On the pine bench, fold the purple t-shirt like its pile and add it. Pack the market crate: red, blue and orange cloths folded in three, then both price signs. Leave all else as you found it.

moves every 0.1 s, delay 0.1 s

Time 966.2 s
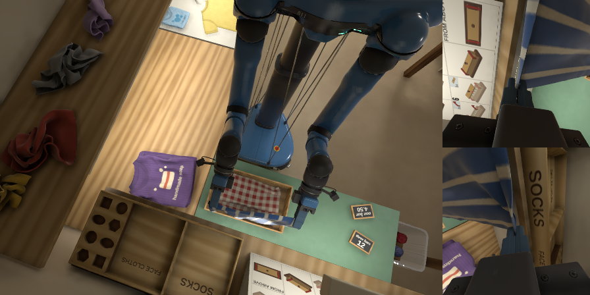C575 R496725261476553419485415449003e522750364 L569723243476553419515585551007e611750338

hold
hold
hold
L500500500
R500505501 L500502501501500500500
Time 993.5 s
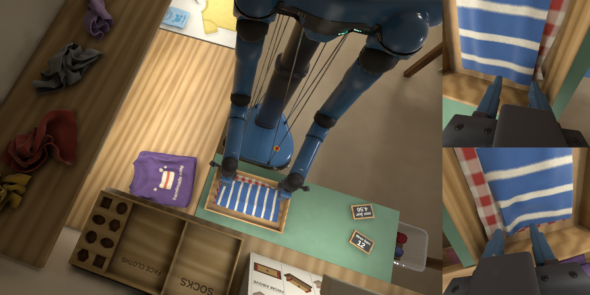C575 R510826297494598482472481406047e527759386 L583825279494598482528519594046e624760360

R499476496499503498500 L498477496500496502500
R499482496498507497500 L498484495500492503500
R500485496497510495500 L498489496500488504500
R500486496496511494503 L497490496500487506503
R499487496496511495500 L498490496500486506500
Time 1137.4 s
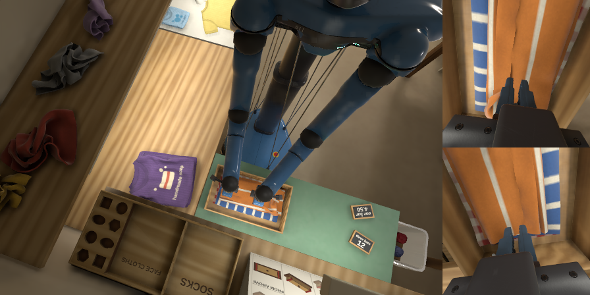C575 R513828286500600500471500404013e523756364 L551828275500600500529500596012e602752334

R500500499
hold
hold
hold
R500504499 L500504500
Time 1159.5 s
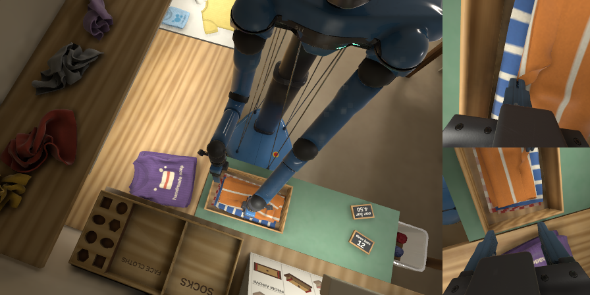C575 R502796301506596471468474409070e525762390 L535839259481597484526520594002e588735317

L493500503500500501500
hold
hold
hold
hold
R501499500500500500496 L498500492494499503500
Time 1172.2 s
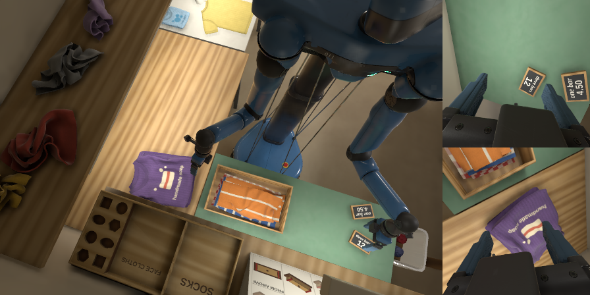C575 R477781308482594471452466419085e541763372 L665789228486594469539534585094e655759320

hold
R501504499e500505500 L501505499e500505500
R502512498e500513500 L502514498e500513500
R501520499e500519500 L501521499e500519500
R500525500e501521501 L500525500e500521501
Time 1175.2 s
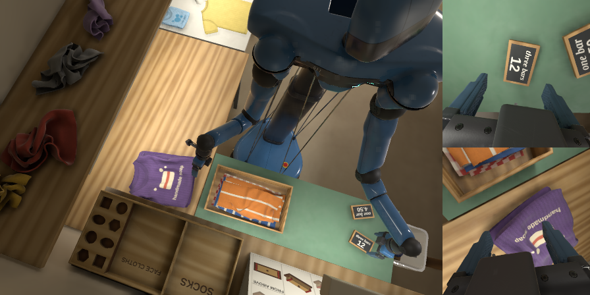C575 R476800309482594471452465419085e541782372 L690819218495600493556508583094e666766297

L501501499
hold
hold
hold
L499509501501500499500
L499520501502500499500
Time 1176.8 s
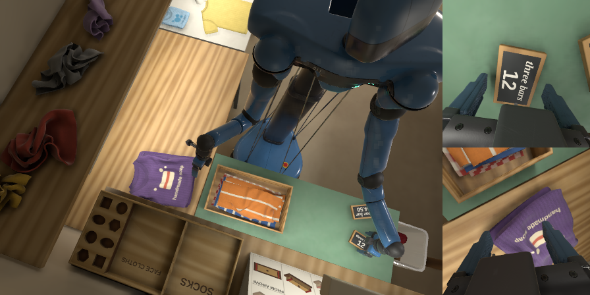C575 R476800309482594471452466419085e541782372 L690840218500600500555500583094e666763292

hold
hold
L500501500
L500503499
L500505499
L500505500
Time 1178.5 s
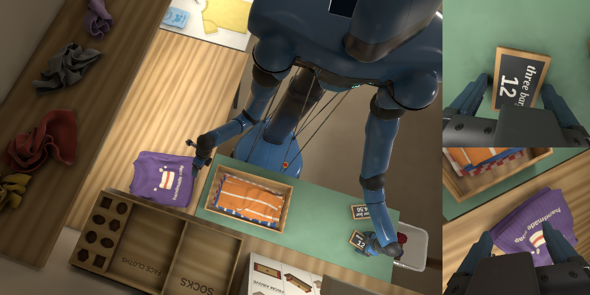C575 R476800309482594471452466419085e541782372 L690845218500600500555500584094e667761290

hold
hold
L500499500500500500495
hold
L500500500500500500495
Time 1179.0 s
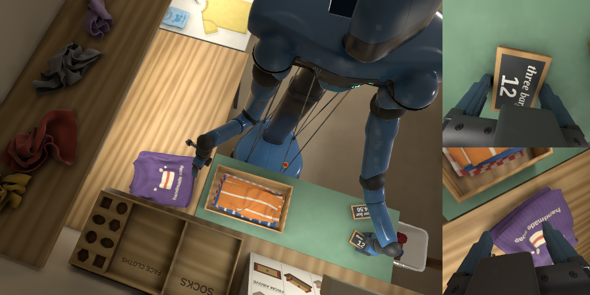C575 R476800309482594471452466419085e541782372 L690845218500600500554500584084e667761290

hold
L500499501500500500495
L500499500
L500500500500500500495
hold
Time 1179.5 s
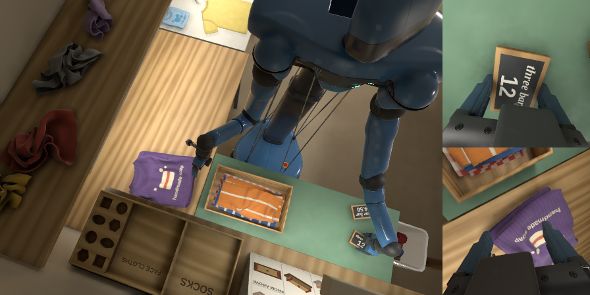C575 R476800309482594471452466419085e541782372 L690845218500600500554500584075e667761290

hold
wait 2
L500481501499500501500
L499463501498500501500
L494458503497500502500
L487459507497499503500
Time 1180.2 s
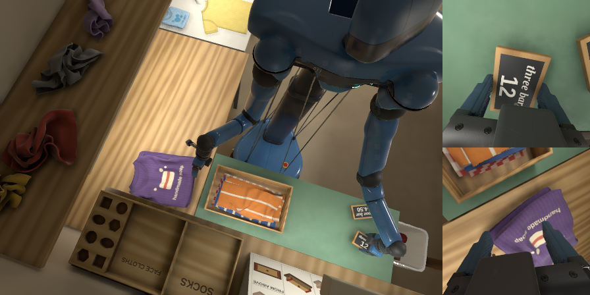C575 R476800309482594471452466419085e541782372 L689833218498600497554504584075e665765295

L478462511497498503500
L471467513497498502500
L468475514497498502500
L467481514498498502500
L466486515499498502500
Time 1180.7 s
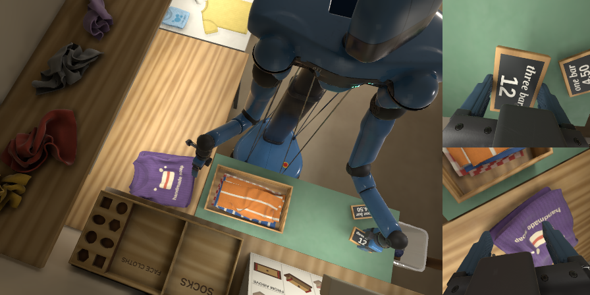C575 R476800309482594471452466419085e541782372 L674817225495599490551511585075e658773307

L465488516499497501500
L464490518499497501500
L463491518499498501500
L461492519500498501500
L460493519500497501500
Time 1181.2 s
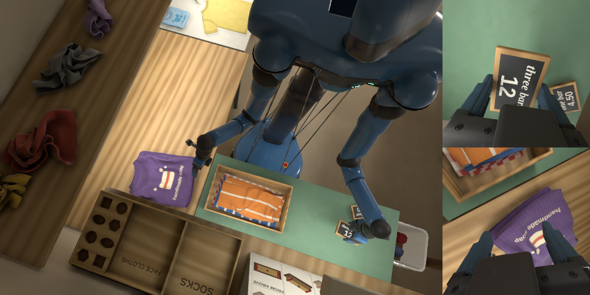C575 R476800309482594471452466419085e541782372 L654811234494599488546513588075e651777317

L459494519499497501500
L459494519499498501500
L460495519499498501500
L460497518499498501500
L459498518500498501500
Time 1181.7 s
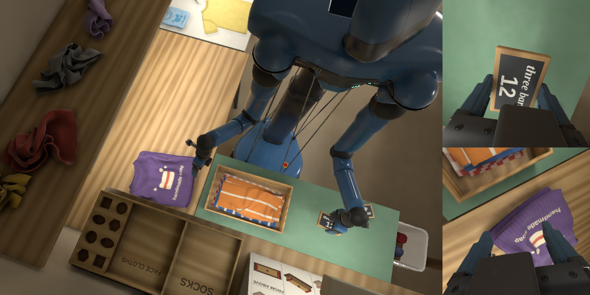C575 R476800309482594471452466419085e541782372 L631808245494599486542515589075e646780326

L460499517500498501500
L461500516500498501500
L461500516500498501500
L460499515501498501500
L460499515501498500500
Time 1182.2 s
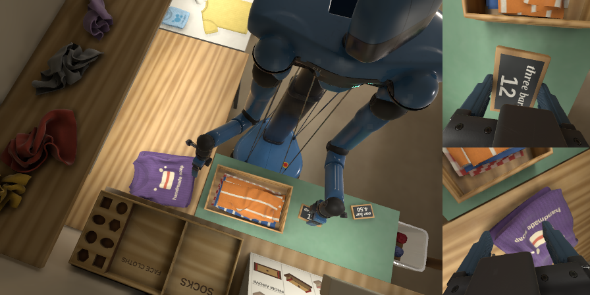C575 R476800309482594471452466419085e541782372 L609808254494599486538515591075e642780330

L460500514500498500500
L459500514500498501500
L459500514
L460500514501499500500
L460499514501498500500
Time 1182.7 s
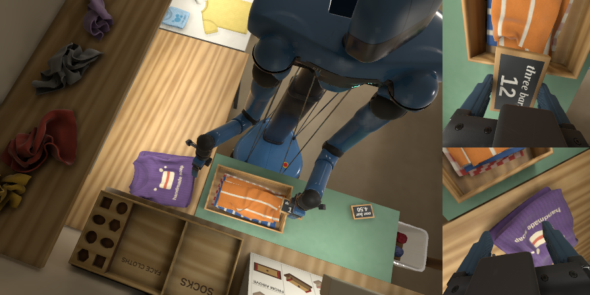C575 R476800309482594471452466419085e541782372 L587808261495599486535515592075e636779328

L460499513
L459500513500498501500
L459500513
L460500513501498500500
L460500513
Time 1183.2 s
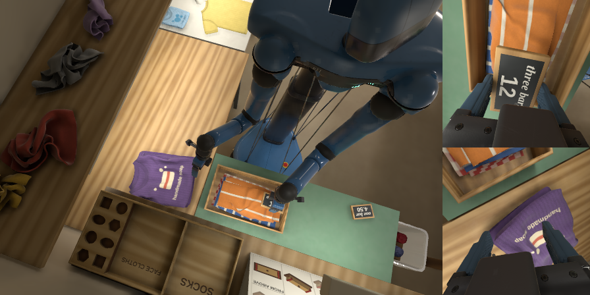C575 R476800309482594471452466419085e541782372 L564809269496599487531514594075e625776325

L458501513502499500500
L457503513502499500500
L457505512502499500500
L459507511502499500500
L462509510503499500500
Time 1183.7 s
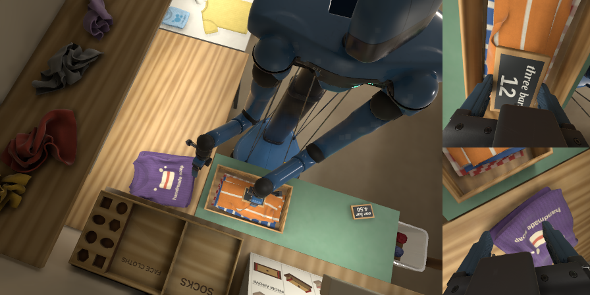C575 R476800309482594471452466419085e541782372 L541811275497599490529510595075e610769321

L467513509503500500500
L472524507504500499500
L477534506505500499500
L485540504505500499500
L493539502504500500500
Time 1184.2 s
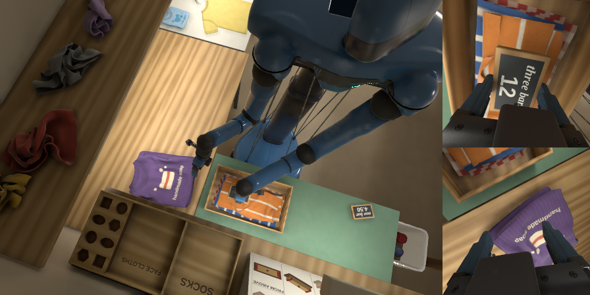C575 R476800309482594471452466419085e541782372 L527826279500600498529502596075e597760318

L499524500
hold
L501500500
hold
L500500500
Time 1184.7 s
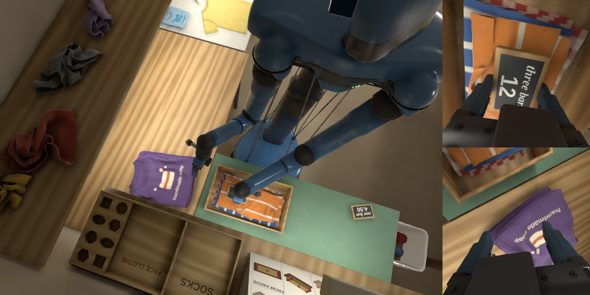C575 R476800309482594471452465419085e541782372 L526832279499600500529500596075e596759317

L500502499
L500504499
L500505499
L500505500
L500505500
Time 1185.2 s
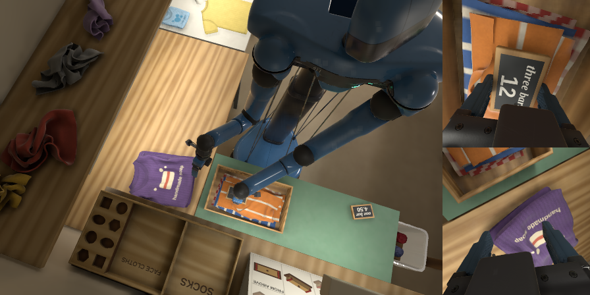C575 R476800309482594471452466419085e541782372 L526835279500600500529500596075e595758316

L500505500
L500505499500500499500
L500505499
L499505499
L500505499
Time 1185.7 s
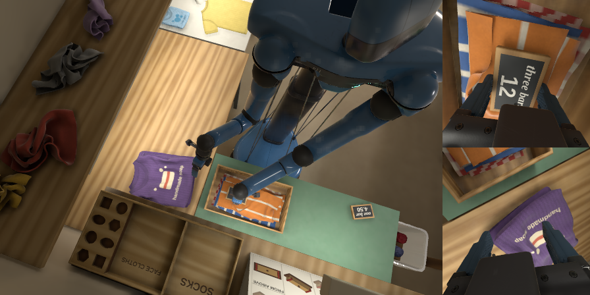C575 R476800309482594471452466419085e541782372 L526838279501600500529500596075e593756315

L500503500
L500501500
hold
hold
L500500500500500500513
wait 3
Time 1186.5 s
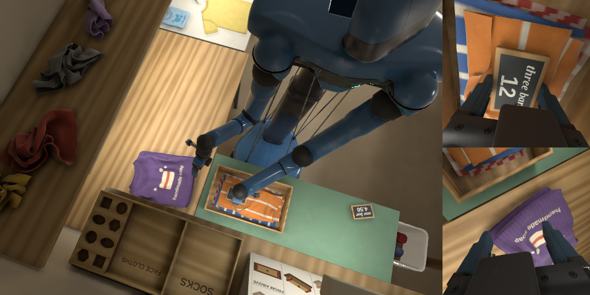C575 R476800309482594471452466419085e541782372 L526839278500600500529500596075e592755315

hold
hold
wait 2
L500482500
L502464500499500501503
L508458499497500502500
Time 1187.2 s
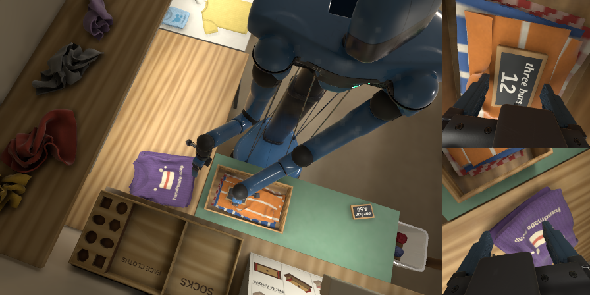C575 R476800309482594471452466419085e541782372 L526833278500600500529500596088e595759316

L516460498496500501504
L522467497495499501500
L526475495496499501505
L532482492497499500500
L536485490497499500500
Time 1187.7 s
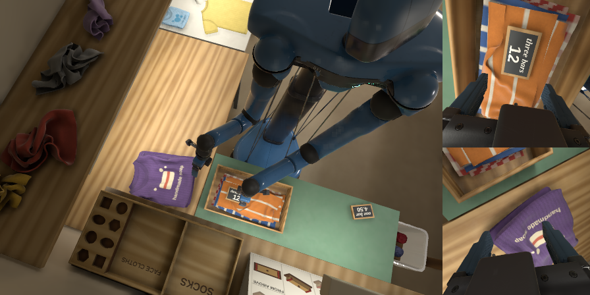C575 R476800309482594471452466419085e541782372 L536815276497600492528509596093e608768321

L540488489497499501500
L544490488496499501500
L544493489497498500500
L543495490497498500500
L542497491497498500500
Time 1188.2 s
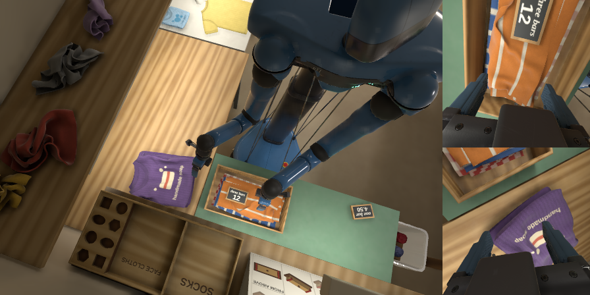C575 R476800309482594471452466419085e541782372 L558810271495599486525515596093e624776325

L541499493498498499500
L540499493499497499500
L541499493499497500500
L541499494498498500500
L542499495498498500500
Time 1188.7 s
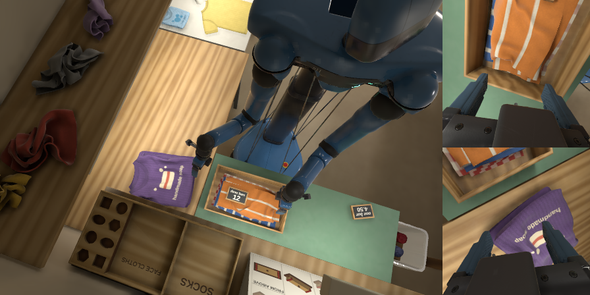C575 R476800309482594471452466419085e541782372 L581809267496598483521518596093e637780332

L541499495498497500500
L541499495498497500500
L541499496498497500500
L541500496499497500500
L542500496499497499500
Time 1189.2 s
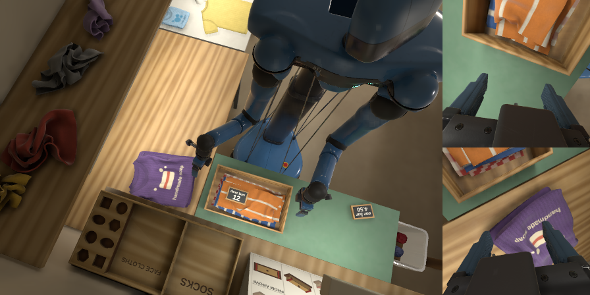C575 R476800309482594471452466419085e541782372 L604809264496598479516521596093e646782340

L542500496498497499500
L542500496498497500500
L541500496498497500500
L541500496499497499500
L542500496500497499500
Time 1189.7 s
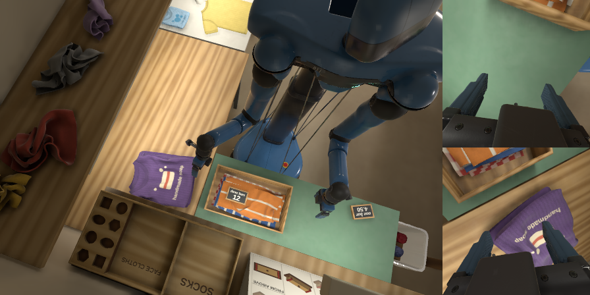C575 R476800309482594471452465419085e541782372 L627809262497597476511524596093e650782347

L542501496500496499500
L542502497499496499500
L542503497499496500500
L542503497499496500500
L542504497499496499500
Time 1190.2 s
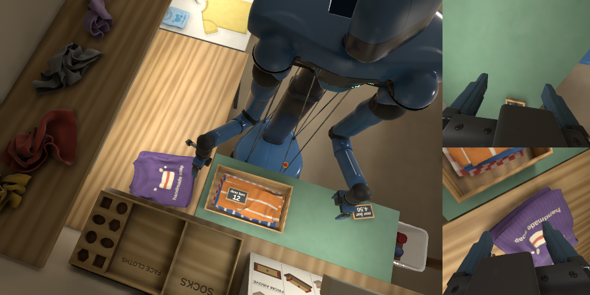C575 R476800309482594471452466419085e541782372 L650810260498597475504525597093e649782349

L542505497500496499500
L541505497500496499500
L540505496500496499500
L539507496500497499500
L539509497501497499500
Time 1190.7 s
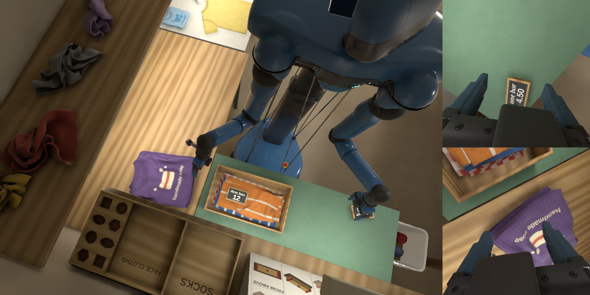C575 R476800309482594471452466419085e541782372 L673813259500597475497525597093e649782344

L538513497502497500500
L537517496502497500500
L536521496503497499500
L533521497503497499500
L521513498
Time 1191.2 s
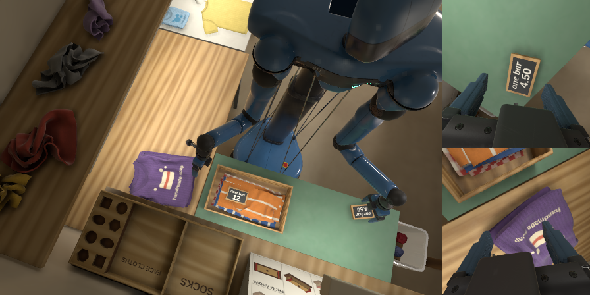C575 R476800309482594471452466419085e541782372 L693822257501598479492521597093e654781336

hold
hold
hold
hold
hold
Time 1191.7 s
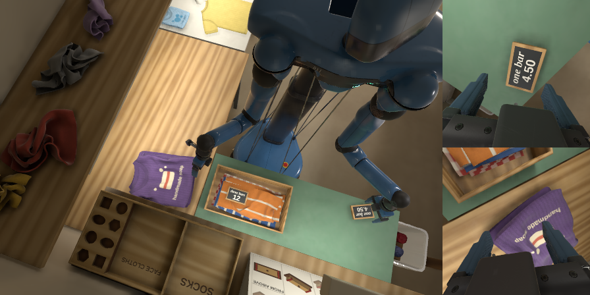C575 R476800309482594471452466419085e541782372 L697824257502598480491521597093e655781336

L500508500503500501500
L500515500507500501500
L501517500508500500500
L501517501508500500500
L500517501507499501500
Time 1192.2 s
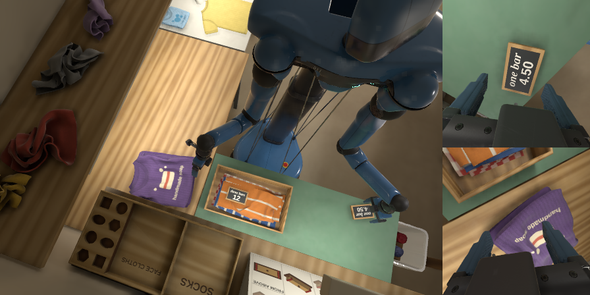C575 R476800309482594471452466419085e541782372 L697830257501599489491511599093e657780331

L499518501506499501500
L500518500506500500500
L500518500505500500500
L500511500
hold
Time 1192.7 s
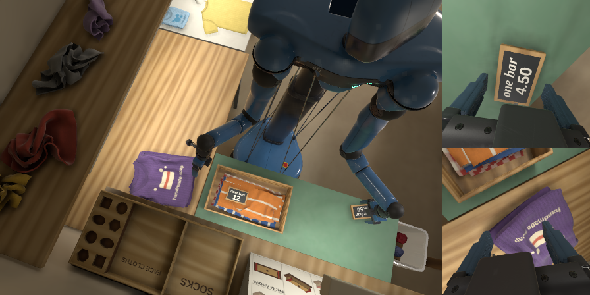C575 R476800309482594471452466419085e541782372 L697840257500600500490500600093e659780327

hold
hold
hold
L500500500
L500502500
L500505500
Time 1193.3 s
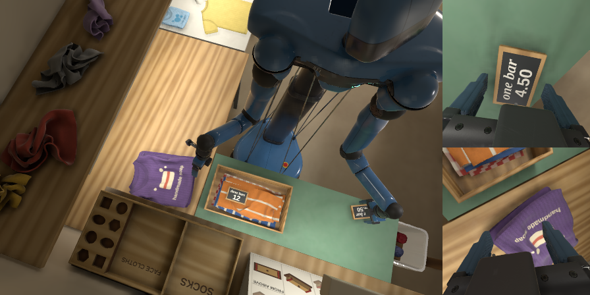C575 R476800309482594471452466419085e541782372 L697840257500600500490500600093e659780327

L500505500
L500505500
L500505500500501500500
L500505500
L500505500
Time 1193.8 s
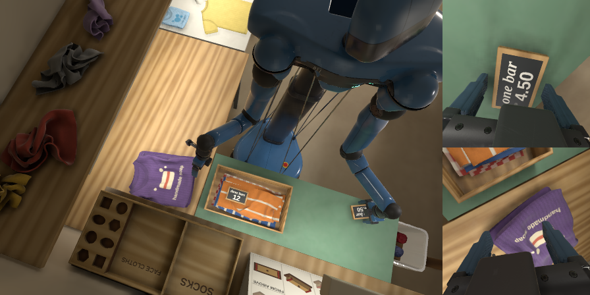C575 R476800309482594471452466419085e541782372 L697843257500600500491500600093e659780327

L500505500
hold
hold
L500500501500500500495
hold
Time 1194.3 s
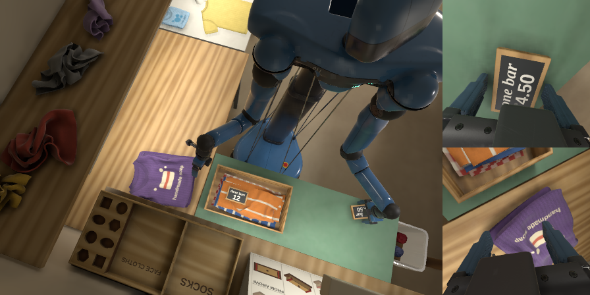C575 R476800309482594471452466419085e541782372 L697845257500600500491500600093e659779327

hold
L500499500500500500495
hold
L500500500500500500495
hold
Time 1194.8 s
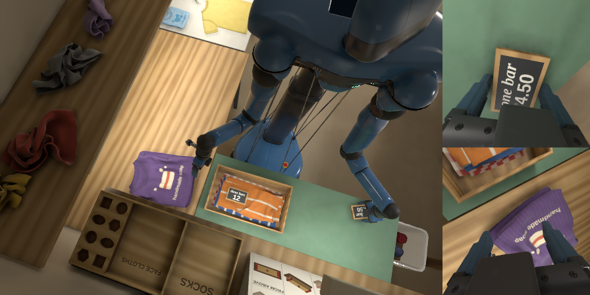C575 R476800309482594471452466419085e541782372 L697845257500600500491500600077e659780327

L500500500500500500495
hold
L500499500500500500495
hold
hold
L500500500
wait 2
L500482500498500500500
L499466500495500500500
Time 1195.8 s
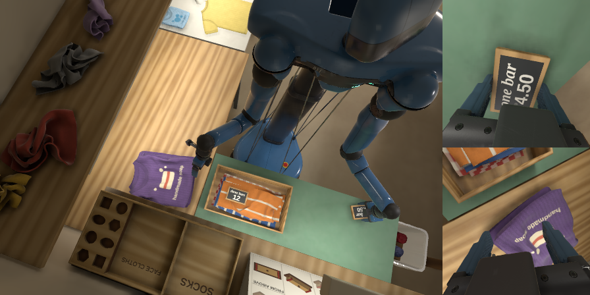C575 R476800309482594471452466419085e541782372 L697844257500600500491500600074e658780328

L494462500494501500500
L488465499494502500500
L479468497494502500500
L470471495494502500500
L466476496494503500500
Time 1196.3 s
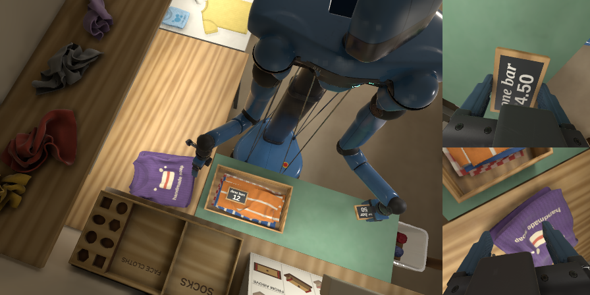C575 R476800309482594471452465419085e541782372 L690825256501599488494512599074e654781334

L465481497494503500500
L465485498496503500500
L464487498499503500500
L464488498500504501500
L463490499500504501500
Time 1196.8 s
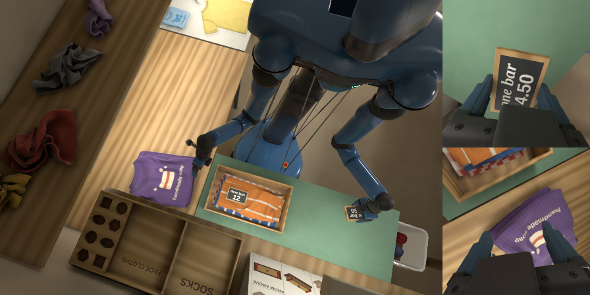C575 R476800309482594471452465419085e541782372 L670815254501598481500519598074e650782339

L461491500500504501500
L460491499499504500500
L460491500499504500500
L460492501500504501500
L459494501500504501500
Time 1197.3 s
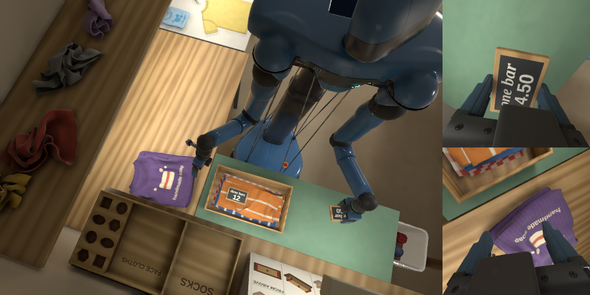C575 R476800309482594471452466419085e541782372 L649810254499598480507520598074e649782340

L459495501500504501500
L460497502500504501500
L461498503500503501500
L461499504500503500500
L461499505500503500500
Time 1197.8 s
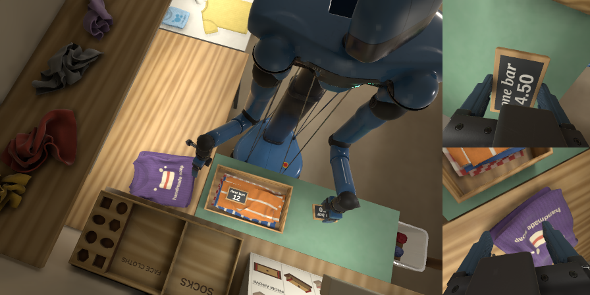C575 R476800309482594471452466419085e541782372 L626809255497598480513520597074e647782338

L462500505501503501500
L462500506501503501500
L461499507501503500500
L461499507501503500500
L461499507501503501500
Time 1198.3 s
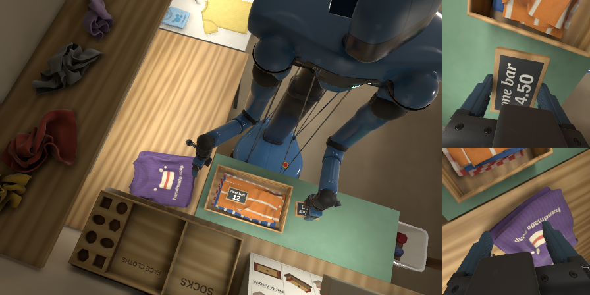C575 R476800309482594471452466419085e541782372 L605809259497598481519519596074e642781333

L461500508501503501500
L461500508501503500500
L461499508
L462499508501502500500
L462500508501503500500
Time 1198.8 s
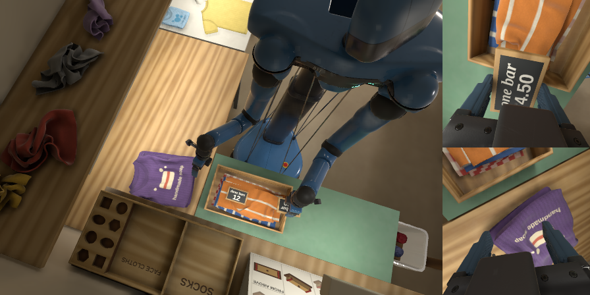C575 R476800309482594471452466419085e541782372 L583809263496598483523517596074e634779328

L461503509502503500500
L460507510503503500500
L466512509504502500500
L474517507505501499500
L482527504507501499500
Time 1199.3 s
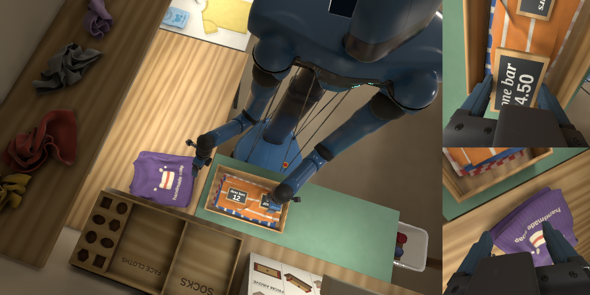C575 R476800309482594471452466419085e541782372 L563813268497599489528512595074e623775323

L488536501507501499500
L494540501506500499500
L497537501505500499500
L500522500
L501506500
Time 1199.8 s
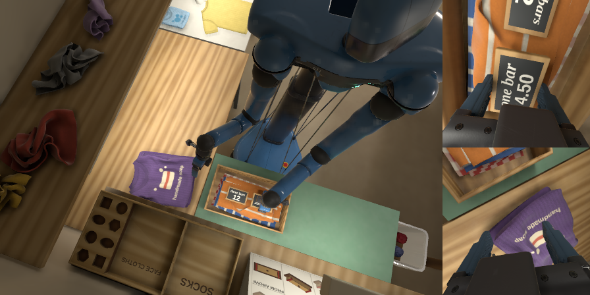C575 R476800309482594471452466419085e541782372 L558832268500600500529500596074e619773320

hold
hold
L500500500
L500502500
L500504500
